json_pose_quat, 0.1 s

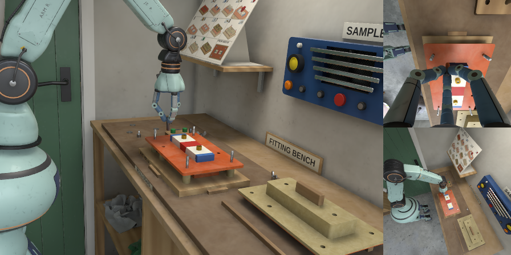R 426 8 151, 0 1 -100, 87 -50 -1, 5, tips 0 -11 146, 8 5 146, -9 5 146. Base. Camera -24 -1075 475, 43 86 -29, 90 -43 6
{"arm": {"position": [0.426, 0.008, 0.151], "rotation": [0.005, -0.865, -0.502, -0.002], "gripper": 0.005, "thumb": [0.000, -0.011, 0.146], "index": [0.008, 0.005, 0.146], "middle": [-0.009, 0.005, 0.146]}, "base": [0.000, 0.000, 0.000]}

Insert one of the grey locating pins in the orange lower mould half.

{"arm": {"position": [0.403, -0.034, 0.157], "rotation": [0.004, -0.865, -0.502, 0.003], "gripper": 0.000, "thumb": [0.000, -0.001, 0.141], "index": [-0.003, -0.002, 0.138], "middle": [0.004, -0.002, 0.138]}}
